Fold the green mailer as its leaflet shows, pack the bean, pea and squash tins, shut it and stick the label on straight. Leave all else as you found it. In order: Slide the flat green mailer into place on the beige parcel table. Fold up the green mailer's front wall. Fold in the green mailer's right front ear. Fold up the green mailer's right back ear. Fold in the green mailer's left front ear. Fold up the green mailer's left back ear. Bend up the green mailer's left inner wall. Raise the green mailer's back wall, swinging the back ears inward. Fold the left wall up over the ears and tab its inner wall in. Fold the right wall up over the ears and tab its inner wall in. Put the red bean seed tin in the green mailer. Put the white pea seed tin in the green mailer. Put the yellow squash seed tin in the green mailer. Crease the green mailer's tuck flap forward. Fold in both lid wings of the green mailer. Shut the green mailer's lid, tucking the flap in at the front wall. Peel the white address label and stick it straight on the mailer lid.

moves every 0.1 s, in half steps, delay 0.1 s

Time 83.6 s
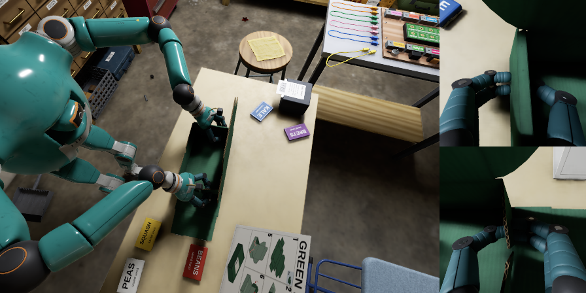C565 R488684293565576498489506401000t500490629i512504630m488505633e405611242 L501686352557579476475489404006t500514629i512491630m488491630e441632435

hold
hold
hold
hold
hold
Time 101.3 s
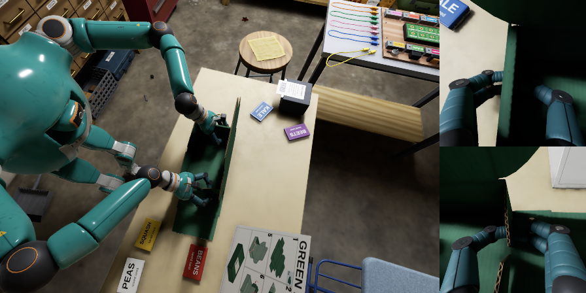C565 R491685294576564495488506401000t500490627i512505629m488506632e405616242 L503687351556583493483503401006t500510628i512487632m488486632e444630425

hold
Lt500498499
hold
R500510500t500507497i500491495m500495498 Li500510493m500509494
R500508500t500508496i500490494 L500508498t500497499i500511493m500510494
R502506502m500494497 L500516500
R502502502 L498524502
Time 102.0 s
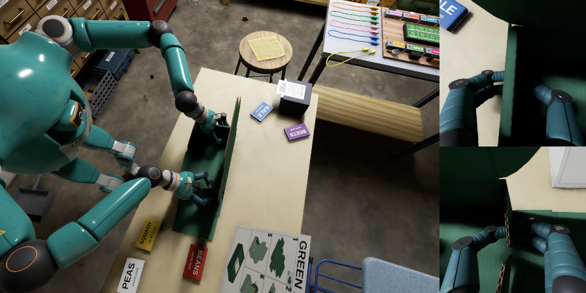C565 R491684294576565495488506401000t500490628i512505630m488506632e406615242 L504687351556582491482501402005t500509627i512486632m488486632e444630426

R502498502 L499536504
L499544506
L500550508t500497498i500509495m500508496
L500554508m500508496
L500558508
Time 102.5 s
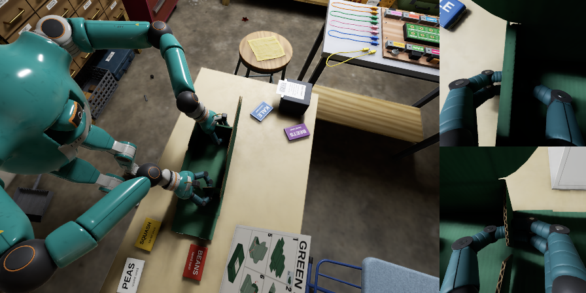C565 R491683294576565494488505401000t500490628i512505630m488506632e406615242 L504688351554583490481501402005t500508627i512487632m488486631e444631426

R504506501 L500560510
L500560510
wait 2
R504502501t500504498i500495497m500497499 L499534506t500499499i500505498m500504498
R504500501t500499500i500499500m500499500 L499512504t500500501i500501500m500501500
R505496503t500498500i500501500m500502500 L503504504495504495500t500501500i500499500m500499500
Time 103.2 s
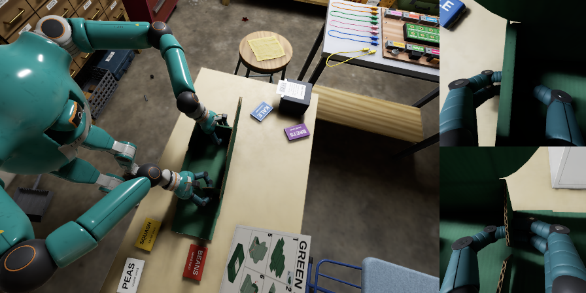C565 R491684294575566495488505401000t500490628i512505630m488506632e406615242 L504688351554584491481501402005t500508627i512486632m488486631e444631425

R502492502t500497500i500503500m500503500 L505498505495504497500t500503500i500498500m500498500
R502494502t500497500i500504500m500505500 L508498509493504497500t500504499i500497499m500497499
R500496500t500492500i500511500m500511499 L508498509493506497500t500504499i500497499m500497499
Rt500485502i500518501m500518499 L505500507495504497500t500504500
R500500500t500486501i500518501m500517499 Lt500504502i500499500m500500499
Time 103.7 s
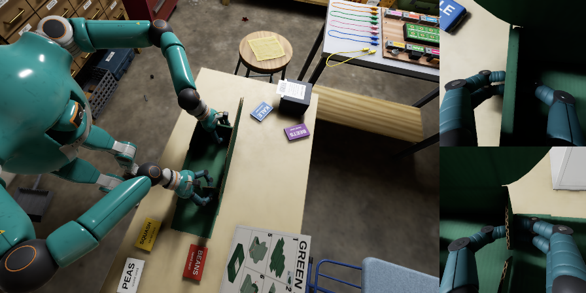C565 R491683295575566495488506401013t500483628i512512630m488514632e406614242 L505686352554583487478499402014t500513627i512482632m488482631e443630428

Rt500491501 Lt500504502i500501499m500501500
Ri500506500m500505499 L500502500t500503502m500501500
Lt500502501
hold
hold
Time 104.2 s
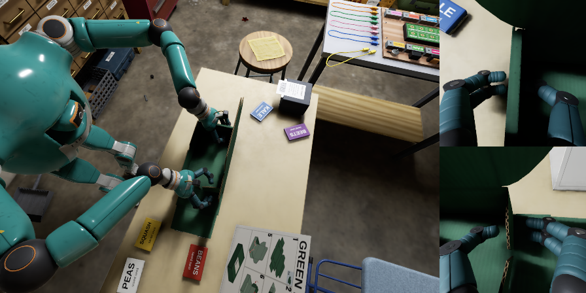C565 R491683295575566495488506401040t500471630i512527631m488528631e406614242 L505686352555583486478498402018t500518629i512482631m488482631e443630429

R498504500 L498504500t500501500
hold
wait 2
R500484500 L500502500t500495500i500505500m500505500
R500462500 L500502500500502500500
R500432500e491456496 L502502502502504500500i500505500m500505500
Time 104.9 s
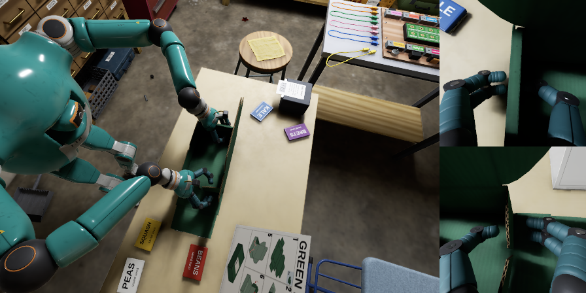C565 R491680295575566495488506401040t500471630i512527631m488528631e405612242 L505687352554583486478498402015t500516629i512485631m488484631e443630429

R497416496503502504500e484444491 Lt500497500i500505500m500505500
R484422479511506516500e472442481 L500504502t500497500i500505500m500505500
R468444461520508531500e459448467 Lt500502500i500501500m500501500
R459466449528510537500e452460465 L500506500t500494495i500505496m500506496e500498500
R456486441531510543500 L500508500t500487490i500511492m500511492e500504502
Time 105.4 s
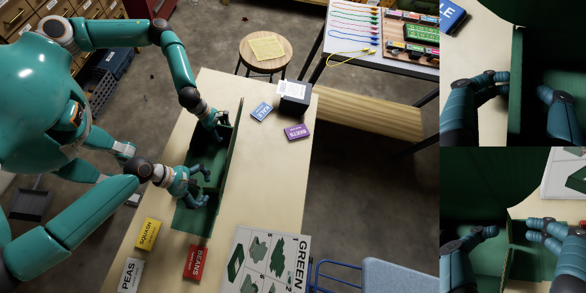C565 R486662289565576499482513402040t500471630i512527631m488528631e397598236 L505686353554583486477499403008t500514630i512489631m488489631e443630429

R453508436535510542500 L500508500t500482487i500515490m500515490
R454514432538510537500 L500508500
R454542421543508530500 L500510500t500482488i500516491m500516491
R459560416543506522500 L500512502
R467570427538506515500 L500512502498500498500
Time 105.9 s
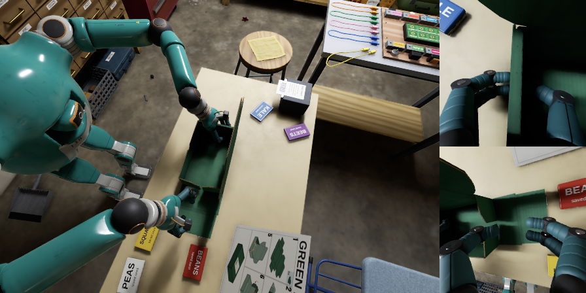C565 R473668271538590524466537413040t500471630i512527631m488528631e383604224 L505687353554583486476499403004t500511628i512490630m488490630e443630429

R478568449527504511500 Lm500516490
R489558476513502506500 L500512502496500501500
R499544494504500501500 L500512502492500502500
R503524504 L501512504490500500500
L500512502490500500500
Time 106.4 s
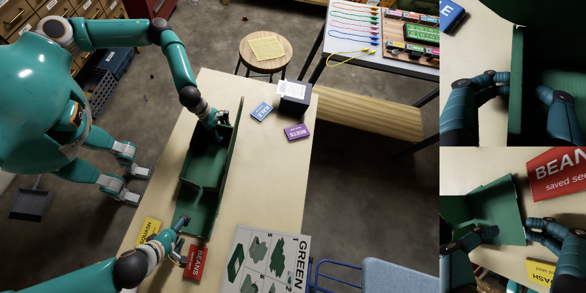C565 R469683262533587538462549422040t500471630i512527631m488528631e380611221 L505687353553583483476495403004t500511628i512490630m488490630e443631431

L500512502492500502500
R500500500 L500512502494500501500
hold
hold
L500512502498500498500
